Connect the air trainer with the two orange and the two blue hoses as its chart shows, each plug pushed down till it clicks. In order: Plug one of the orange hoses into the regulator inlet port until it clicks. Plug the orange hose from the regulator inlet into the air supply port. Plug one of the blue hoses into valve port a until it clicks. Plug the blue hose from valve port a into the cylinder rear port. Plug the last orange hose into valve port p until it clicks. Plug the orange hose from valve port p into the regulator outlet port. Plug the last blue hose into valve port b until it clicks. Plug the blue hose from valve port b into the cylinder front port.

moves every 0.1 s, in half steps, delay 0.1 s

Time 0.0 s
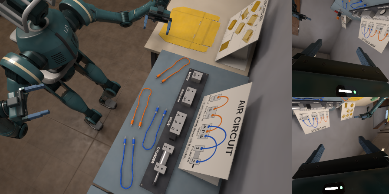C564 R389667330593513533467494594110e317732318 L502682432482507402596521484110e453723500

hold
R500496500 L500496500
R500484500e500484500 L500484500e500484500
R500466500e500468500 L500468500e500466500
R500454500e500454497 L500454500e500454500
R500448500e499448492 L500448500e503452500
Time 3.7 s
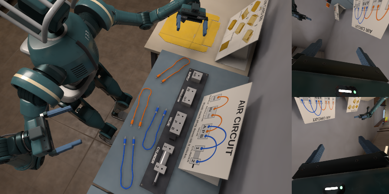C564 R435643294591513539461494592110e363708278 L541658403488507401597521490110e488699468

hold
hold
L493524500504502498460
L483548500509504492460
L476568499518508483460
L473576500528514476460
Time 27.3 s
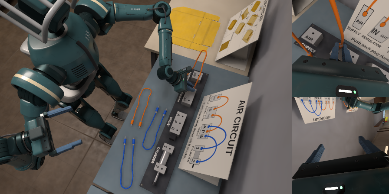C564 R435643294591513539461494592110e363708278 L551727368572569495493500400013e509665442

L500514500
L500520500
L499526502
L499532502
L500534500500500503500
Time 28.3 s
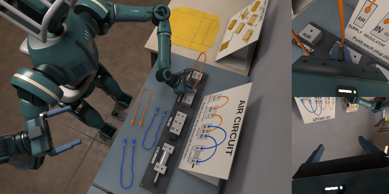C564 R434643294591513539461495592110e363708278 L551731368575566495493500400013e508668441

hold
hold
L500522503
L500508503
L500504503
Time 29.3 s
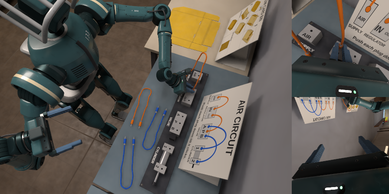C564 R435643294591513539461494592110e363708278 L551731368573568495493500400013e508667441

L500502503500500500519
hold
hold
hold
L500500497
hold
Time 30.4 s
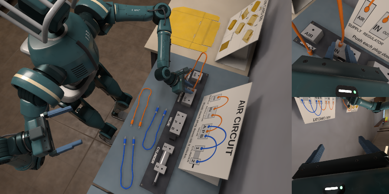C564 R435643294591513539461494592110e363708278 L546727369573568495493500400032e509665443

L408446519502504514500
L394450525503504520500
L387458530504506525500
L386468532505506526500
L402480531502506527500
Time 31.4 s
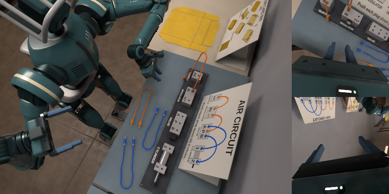C564 R435643294591513539461494592110e363708278 L506711379549587492484500401032e508657452

hold
L520504510500502500500
L542508521500506500500
L564512535500508500500
L576512545500512500500
L587516550499514502500
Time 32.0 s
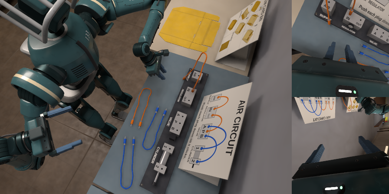C564 R435643294591513539461494592110e363708278 L516713384549587490480500402032e504657465

L588520549500516503500
L577528540501516506500
L562534531502514507500
L540538520502508504500
L521532508502504501500
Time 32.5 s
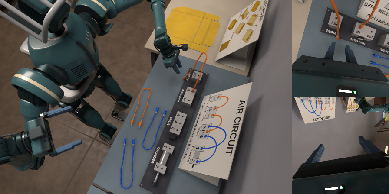C564 R435643294591513539461494592110e363708278 L536720395544589485467500406032e498659476

L509520502
hold
hold
hold
hold
L503514500494500498500
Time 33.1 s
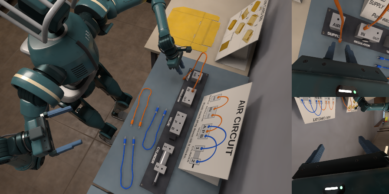C564 R435643294591513539461494592110e363708278 L538724396543589485466501406032e498660476

L507528498489502494500
L512540497486504489500
L518542493484504488500
L518542493487502490500
L516540492492502494500
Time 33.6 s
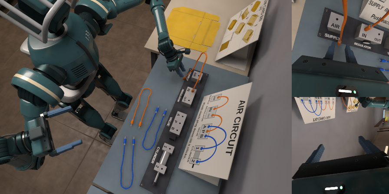C564 R435643294591513539461494592110e363708278 L541732395549583475464493407032e496665478

L512534494
L509528494e507508488
L505520496e507504488
L504512498e504500495
L503504500
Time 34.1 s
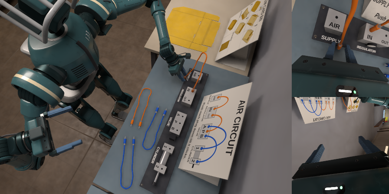C564 R435643294591513539461494592110e363708277 L543740393550582473463492408032e497668476

hold
hold
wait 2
L500500500500500500468
hold
hold
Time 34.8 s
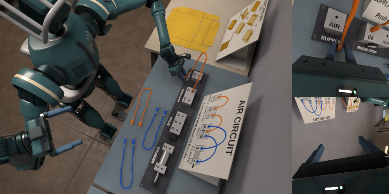C564 R435643294591513539461494592110e363708277 L544740393550582472463492408019e498667475

hold
hold
hold
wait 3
L500484500
L499464502
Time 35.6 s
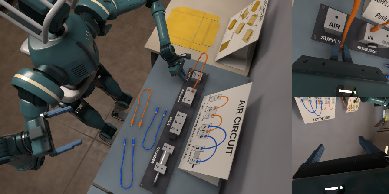C564 R435643294591513539461494592110e363708278 L544740393550582473463492408013e498667475

L499442504498502499500
L500428510496506495500
L507418520495512486500
L521422526495518476500
L548452513494524471500
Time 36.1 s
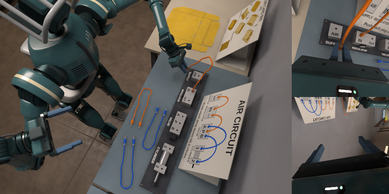C564 R435643294591513539461494592110e363708277 L545720397556576466454493411013e492661485

L572486494494524471500
L574510481496516479500
L561518476497508488500
L544516478
L529512484500500497500
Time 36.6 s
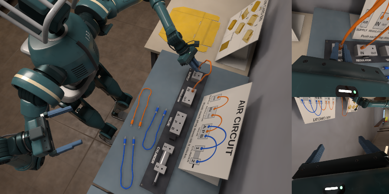C564 R435643294591513539461494592110e363708277 L561720394562565456443499418013e493663483

L514506491
hold
L500500500
hold
hold
L499510502
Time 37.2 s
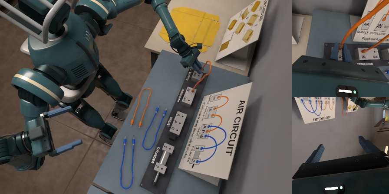C564 R435643294591513539461494592110e363708277 L563722392563565456443500418013e496664479

L498520503500500497500
L499522502
L500516500
L500508500498500499500e501498498
hold
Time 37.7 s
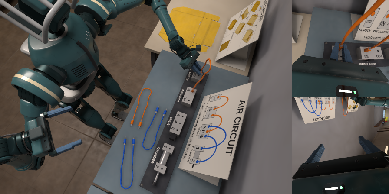C564 R435643294591513539461494592110e363708278 L563726393564563456443500418013e495666479

hold
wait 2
L500502500
L500508500
L498514499
L498514499
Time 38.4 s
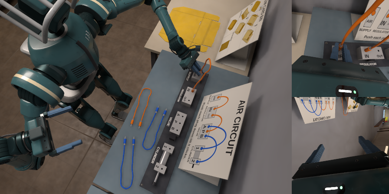C564 R435643294591513539461494592110e363708278 L563726393564563456443500418013e495666479

L500514500
L500518500
L500522500
L500524500
L500526500
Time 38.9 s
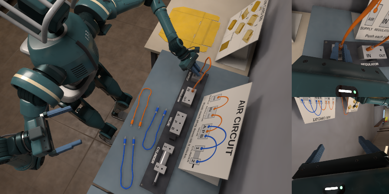C564 R434643294591513539461494592110e363708278 L563729393564562455443500418013e495668479

L500532500
L500536500
L499540502
L499534502
hold
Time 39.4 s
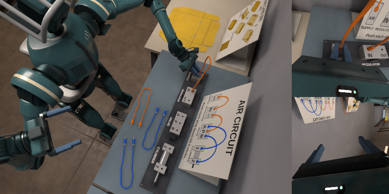C564 R434643294591513539461495592110e363708278 L563730393565561455443500418013e495669479

hold
L499532502
L500520500
L500508500
L500506500
L500504500
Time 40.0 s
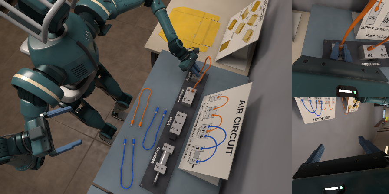C564 R435643294591513539461494592110e363708278 L563730393564562455443500418013e495668479

hold
L500504500502500501500
hold
hold
L500504500502500501519
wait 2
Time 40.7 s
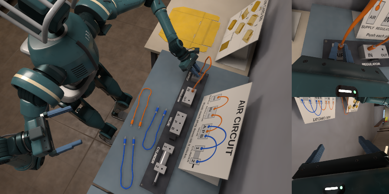C564 R435643294591513539461494592110e363708278 L563731393564563456443500418027e496668478

L500500500
hold
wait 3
R509506502510496503460 L484482511
R518510506521490506460 L466464525498500499500
R528516509533486510460 L449452542499498502500
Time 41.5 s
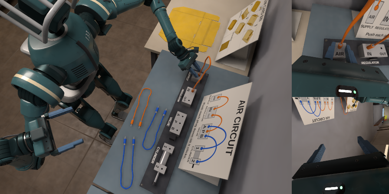C564 R437644294589512543458487590095e363709278 L560727395564563456443500418032e493666482

R534520511540484513460 L435450554502494507500
R539524512546482515460 L427458568506490512500
R539526512549484514460 L422470577510488517500
R540526510551488516460 L428484579511486518500
R537526510550490517465 L440496570511486518500
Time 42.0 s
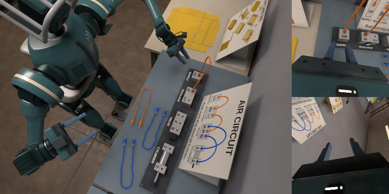C564 R447650298581501558451447569050e364712282 L541717413560572465451499413032e478660498

R536526509550490517500 L458504553511486516500
R536524509551492516500 L472506537509488512500
R536524509552494517500 L486504519504494508500
R534524508551496518500
R532524507550496520500
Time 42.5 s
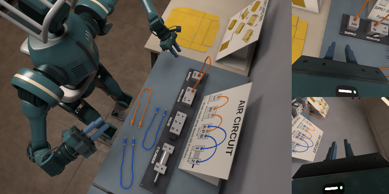C564 R457657300578485561458415532024e364718289 L534718421556579474458500409032e472658502

R532522507552496521500
R531522506552496521500
R529522504550498520500
R528522506550498520500
R528522506550498523500
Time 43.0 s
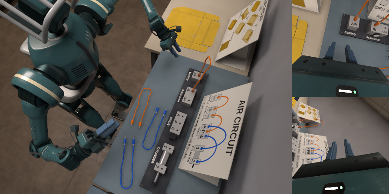C564 R465664302580472553476404487024e362721294 L534718421556579474458500409032e472658502

R528522503549498522500
R528522503549498522500
R526522505550498523500e489500504
R526522505549498524500e487494498
R526524505549498524500e486488489
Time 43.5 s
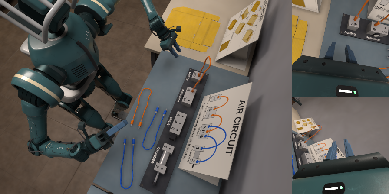C564 R472669303586468540496417444024e359720296 L534718421556579474458500409032e472658502

R526524505549498524500e486482479
R525524506549498524500e487476468
R524524505548498526500e488464453
R524526508548498526500e492450437
R524524508548496526500
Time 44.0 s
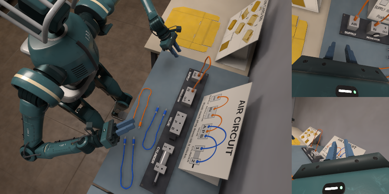C564 R479676305592473528512451414024e356713286 L534718421556579474458500409032e472658502

R524526508548496526500
R523528510548498526500
R523530510548498529500
R523532510548498529500
R522534511547498528500
